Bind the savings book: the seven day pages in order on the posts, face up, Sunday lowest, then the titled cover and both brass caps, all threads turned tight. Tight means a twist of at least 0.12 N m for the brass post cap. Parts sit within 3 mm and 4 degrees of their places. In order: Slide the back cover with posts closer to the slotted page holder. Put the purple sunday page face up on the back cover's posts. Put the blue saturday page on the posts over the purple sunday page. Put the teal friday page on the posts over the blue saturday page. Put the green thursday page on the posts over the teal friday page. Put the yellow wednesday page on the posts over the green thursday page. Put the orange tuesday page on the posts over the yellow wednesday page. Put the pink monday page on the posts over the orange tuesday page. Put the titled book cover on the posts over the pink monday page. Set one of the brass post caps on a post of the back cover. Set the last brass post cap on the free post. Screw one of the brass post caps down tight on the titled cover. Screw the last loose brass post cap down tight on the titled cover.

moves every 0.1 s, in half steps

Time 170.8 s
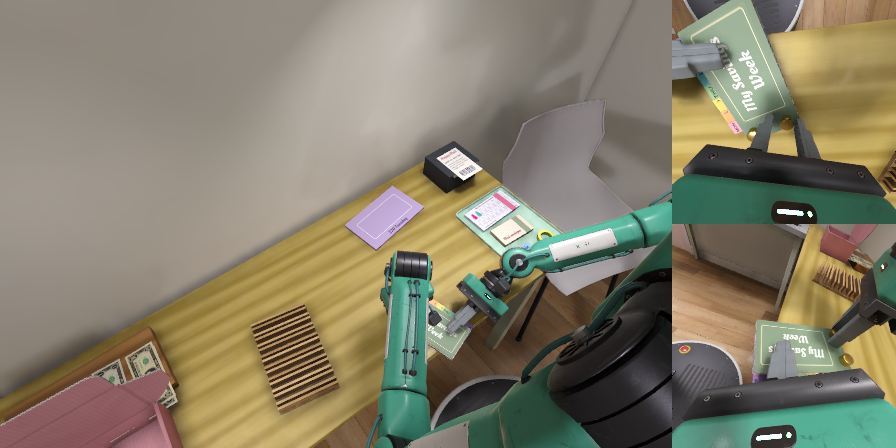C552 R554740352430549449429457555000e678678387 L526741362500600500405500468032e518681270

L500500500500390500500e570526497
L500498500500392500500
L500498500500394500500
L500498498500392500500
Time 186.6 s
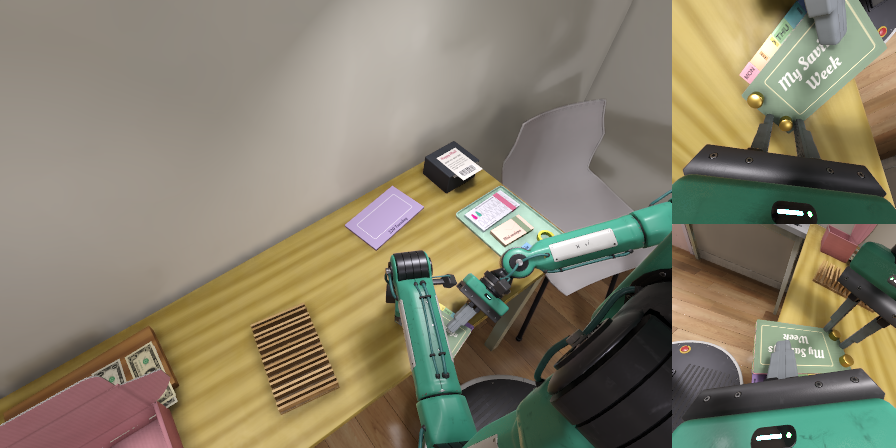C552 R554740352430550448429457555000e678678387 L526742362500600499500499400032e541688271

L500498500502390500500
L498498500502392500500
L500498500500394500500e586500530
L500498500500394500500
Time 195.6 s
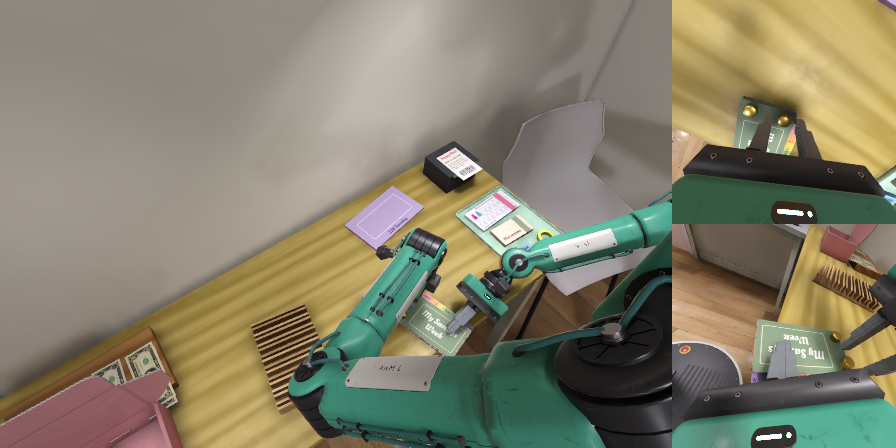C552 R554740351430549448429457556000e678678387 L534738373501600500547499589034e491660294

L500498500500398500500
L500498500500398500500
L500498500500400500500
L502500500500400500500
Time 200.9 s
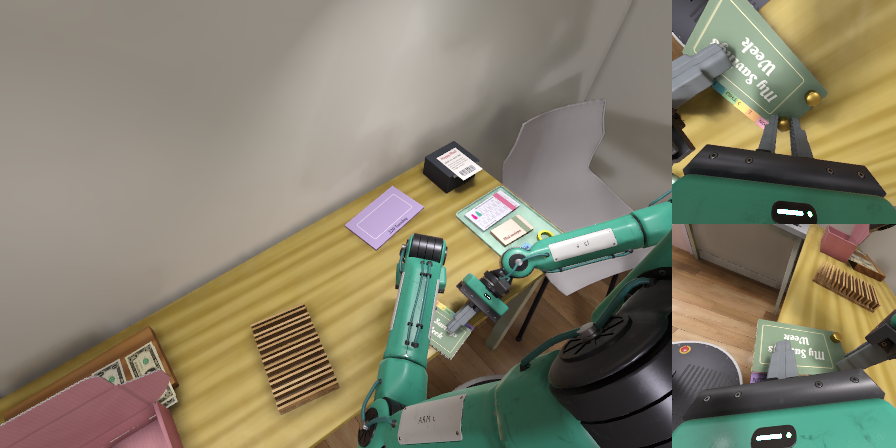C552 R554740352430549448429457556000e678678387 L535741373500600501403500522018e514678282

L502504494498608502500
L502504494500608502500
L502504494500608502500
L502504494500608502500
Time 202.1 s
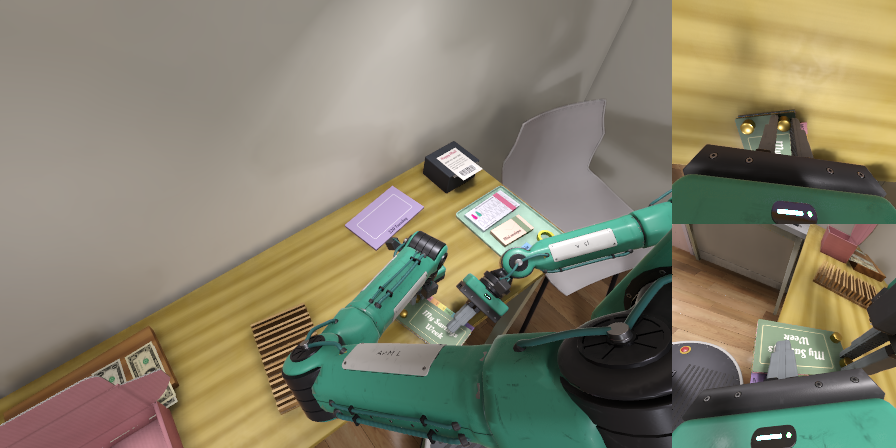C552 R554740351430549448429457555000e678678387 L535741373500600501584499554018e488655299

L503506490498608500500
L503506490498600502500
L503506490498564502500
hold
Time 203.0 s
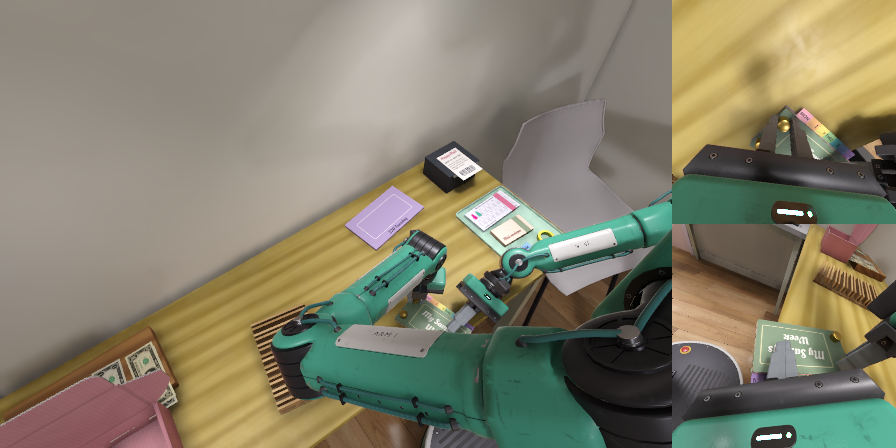C552 R554740351430549448429457555000e678678387 L535741373500600501599500487018e484648305

hold
L500498498500500500500
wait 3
L502498500500500500514
hold
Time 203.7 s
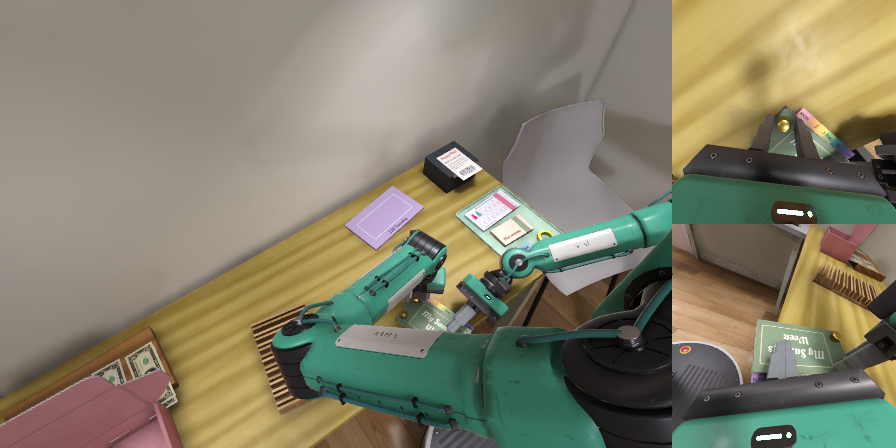C552 R554740351430549448429457555000e678678387 L535741373500600501599500487032e484648305

hold
hold
L500500498500488500500
L502504496498448500500
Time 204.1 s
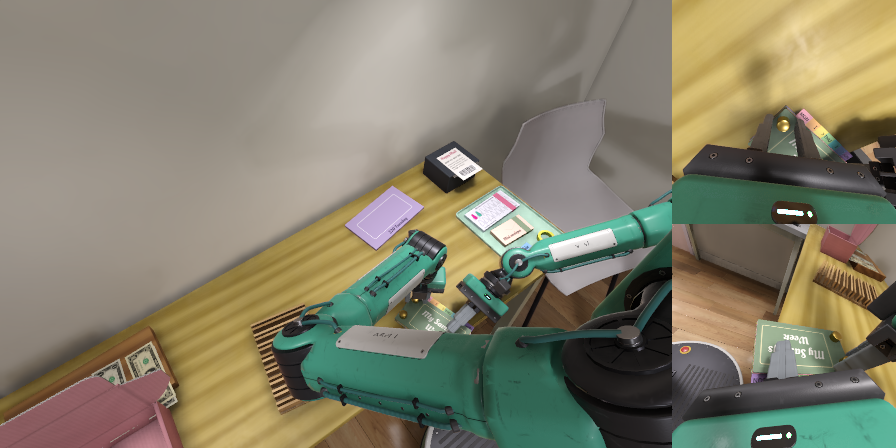C552 R554740351430549448429457555000e678678387 L535741373500600500600500496032e484649304

L504506494498412500500
L504504494500396500500
L502500498500394500500
L502500498500394500500
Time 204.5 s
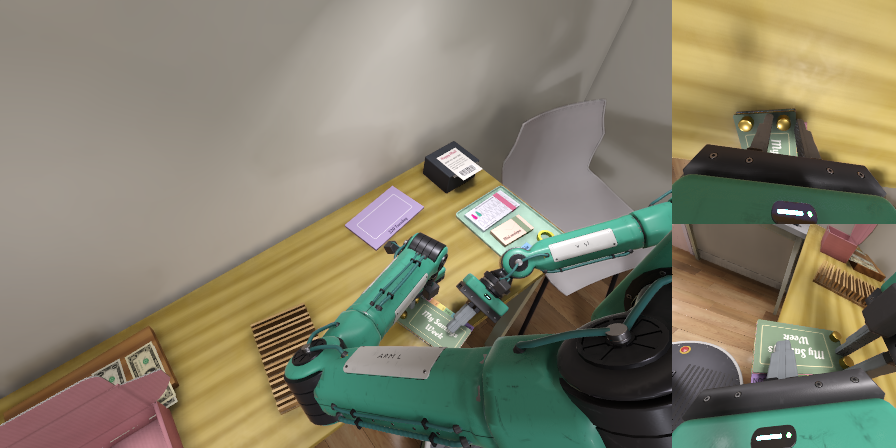C552 R554740351430549448429457555000e678678387 L535742372500600500574500568032e489656298

L500498500500392500500
L500498500500392500500
L502500500500394500500
L502500500500392500500
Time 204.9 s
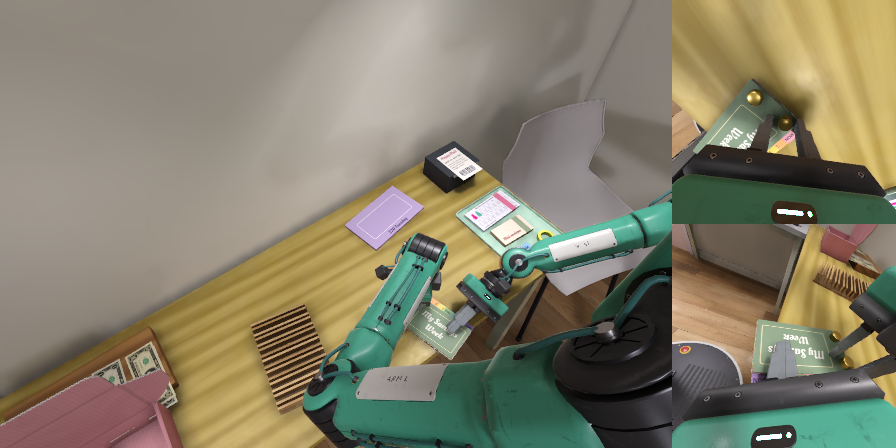C552 R554740351430549448429457556000e678678387 L535742372500600500501500600032e495664292

L500498500500392500500
L500498500500392500500
L500498500500394500500
L502498500500394500500
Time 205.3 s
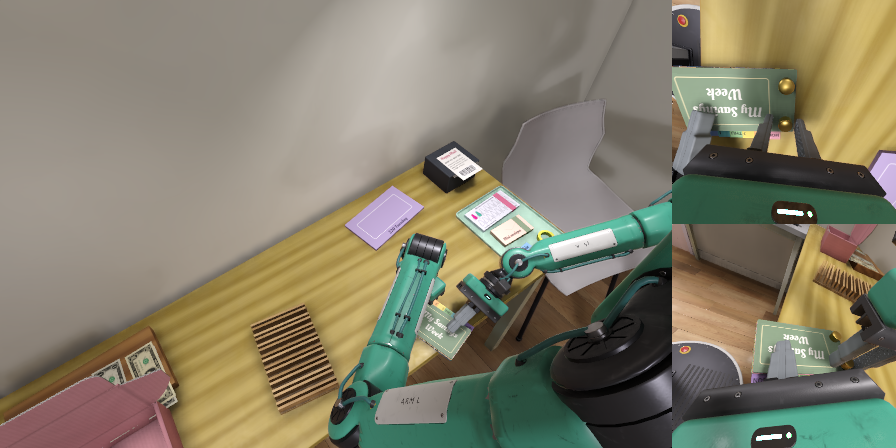C552 R554740351430549448429457556000e678678387 L535742372500600500427500569032e504672286

L502498500500394500500
L500500500500392500500
L500500500500392500500
L500498500500394500500
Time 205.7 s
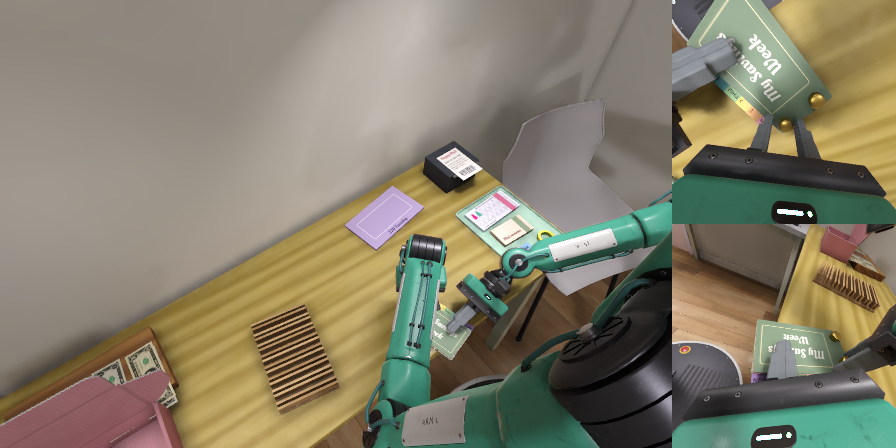C552 R554740351430549448429457556000e678678387 L535742372501600500400500493032e516679282

L500498500500394502500e557526488
L500498500500392500500
L500498500502394500500
L500498498500394500500
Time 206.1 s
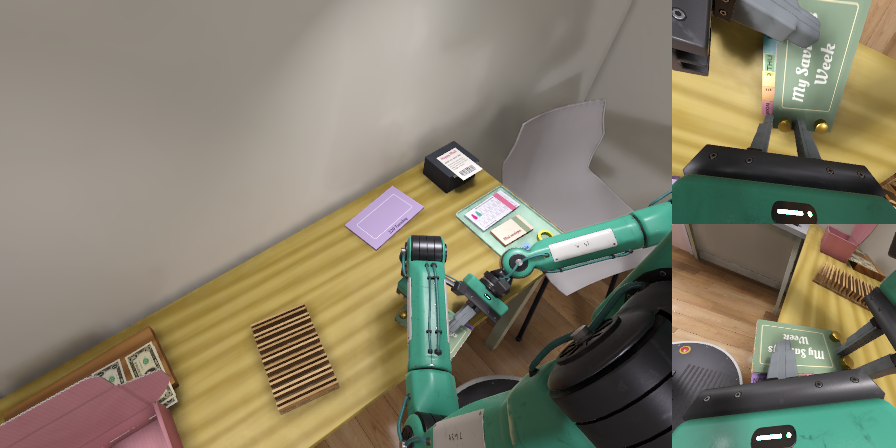C552 R554740351430549448429457556000e678678387 L535742372500600500437500423032e530685280

L500498500500394500500
L500498500500394500500
L500498500500394500500e578510508
L500498500500394502500
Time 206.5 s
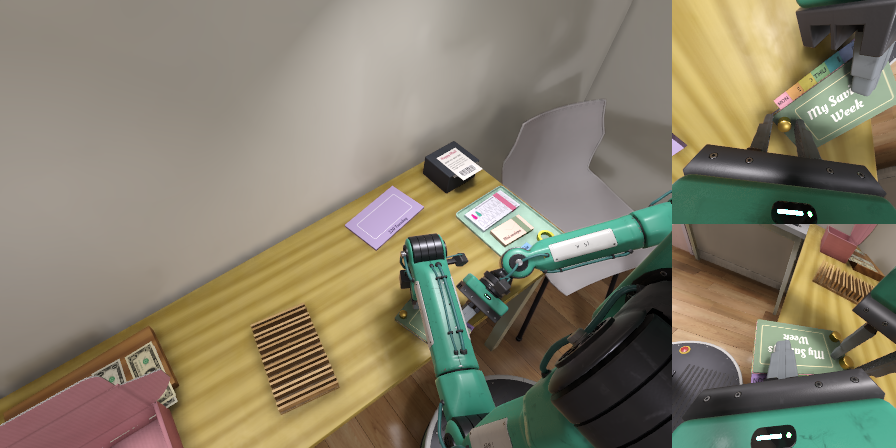C552 R554740351430549448429457556000e678678387 L535742372501600500513500401032e548688280

L500498500500394502500
L500500498500394500500e581498520
L500498498502404500500
L498498500502444500500
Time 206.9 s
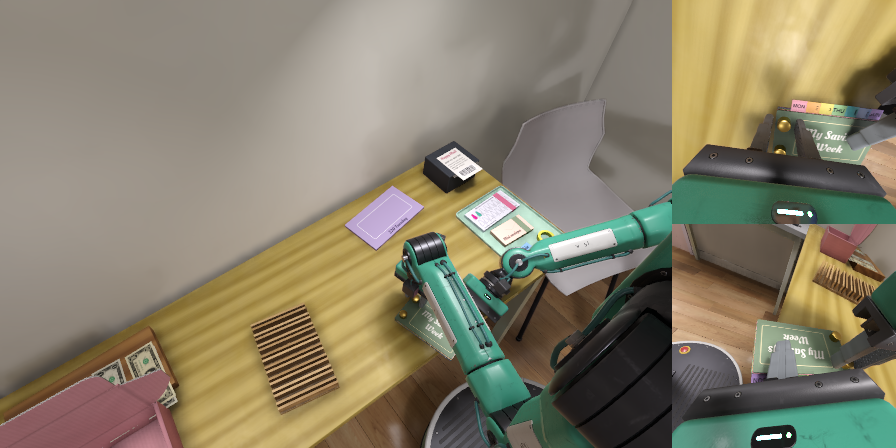C552 R554740351430549448429457556000e678678387 L536742372501600500576499435032e566688284

L500498500500482502500
hold
hold
L498500498500502500468
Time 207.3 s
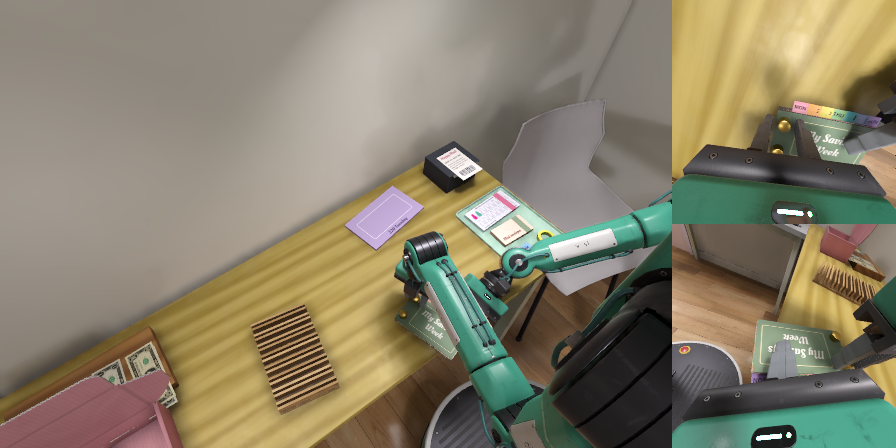C552 R554740352430549448429457556000e678678387 L535742372500600500578500438032e568687285

hold
hold
hold
L500498500500510500500
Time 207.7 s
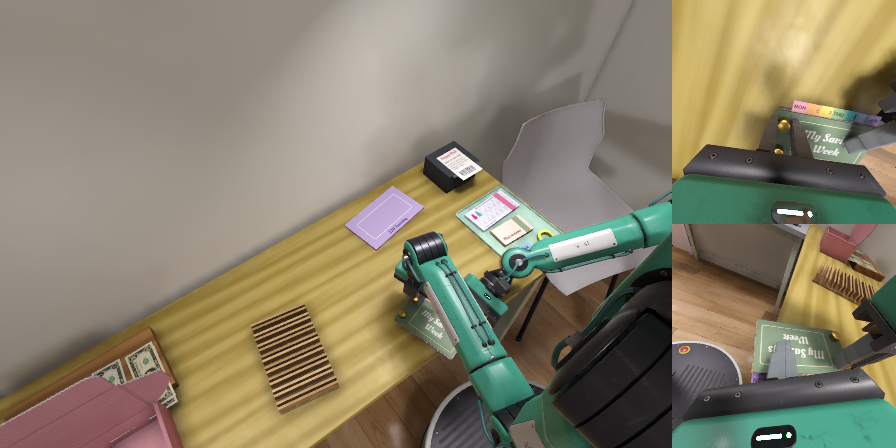C552 R554740352430549448429457556000e678678387 L535742372500600499577500437018e567687285

L500498500500550500500
L502498500500588500500e427506479
L500500498500604500500
L500500496500608500500
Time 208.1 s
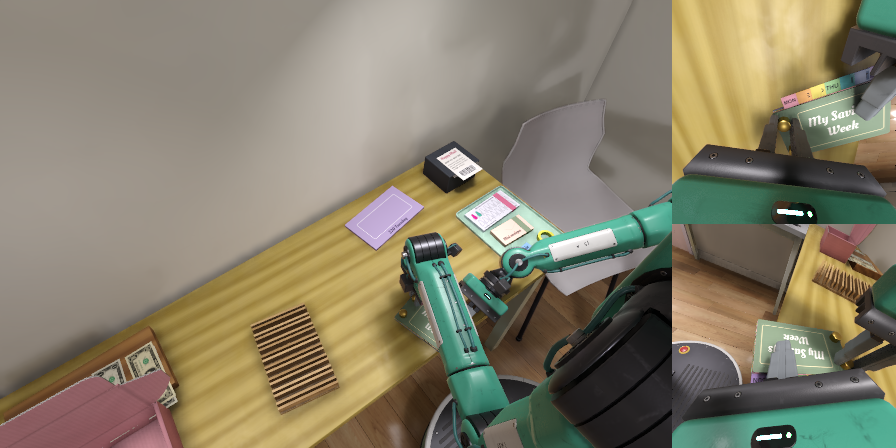C552 R554740352430549449429457556000e678678387 L535742372500600500524500403018e555688282

L500500496500610502500
L502500498500610502500e410488491
L502500498500606500500
L502500496500608500500
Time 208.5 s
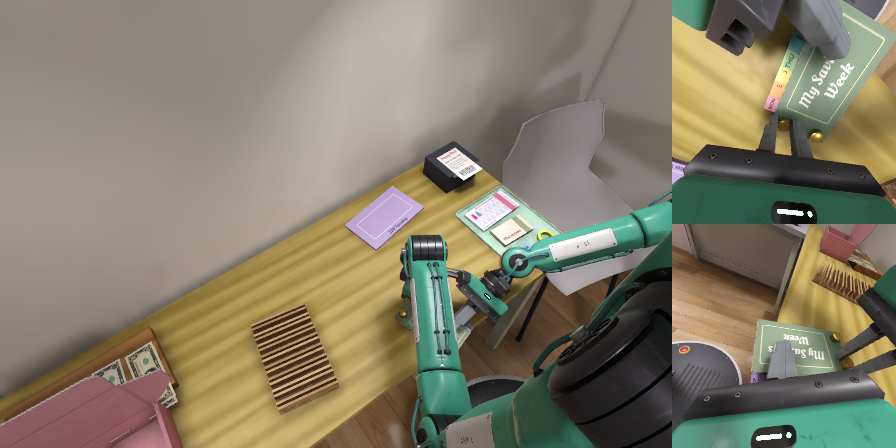C552 R554740352430549449429457556000e678678387 L535742372500600500445500417018e536686280

L502502496500608502500
L502502496500606502500
L502502496500606500500
L502502496500608502500
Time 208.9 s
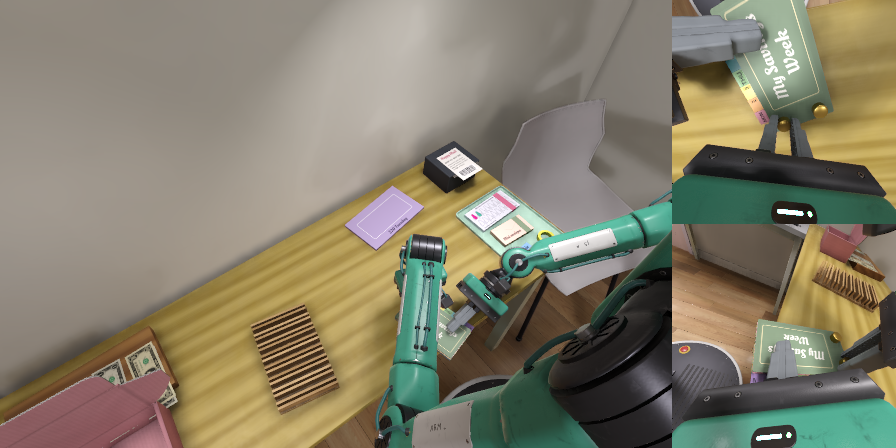C552 R554740352430549449429457556000e678678387 L535741373500600501401500483018e520681281

L502502494500608502500
L502502494500608502500
L504502494498608502500
L504504494500606502500
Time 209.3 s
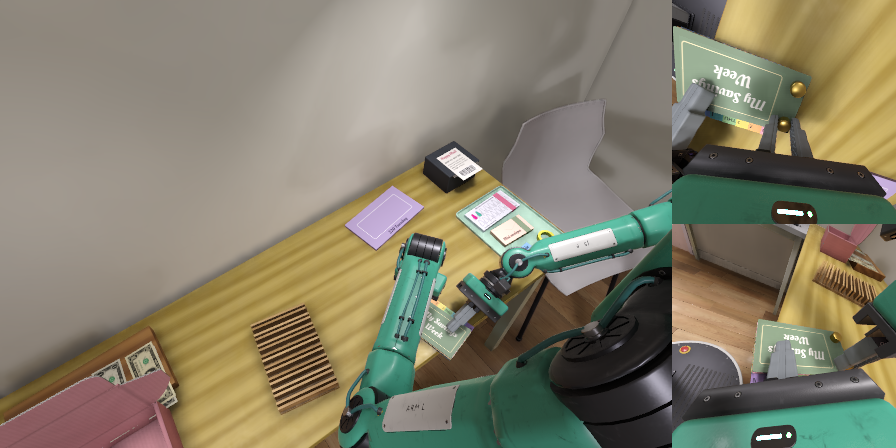C552 R554740352430549448429457556000e678678387 L535741373501600500421500561018e507674285

L504504494500606502500
L504504494500606502500
L505504492500608502500
L505504492500608502500
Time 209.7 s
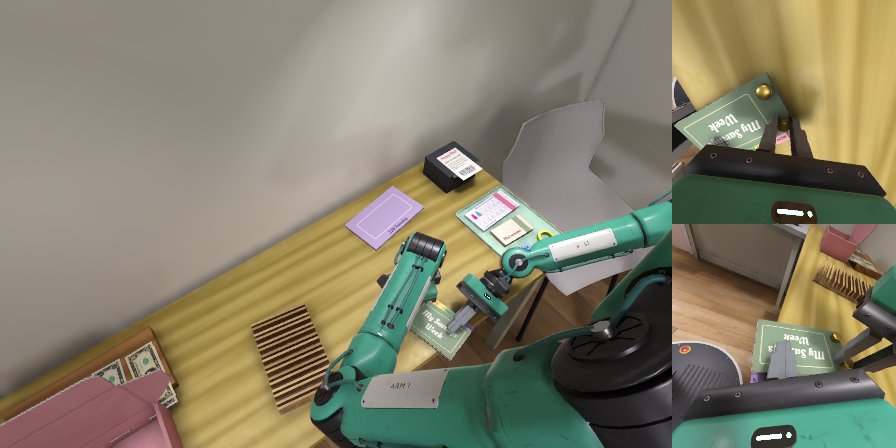C552 R554740352430549448429457556000e678678387 L535741373500600500490500600018e497667290

L505504492500608502500
L505504492500608502500
L505504492500606500500
L505506490498608500500
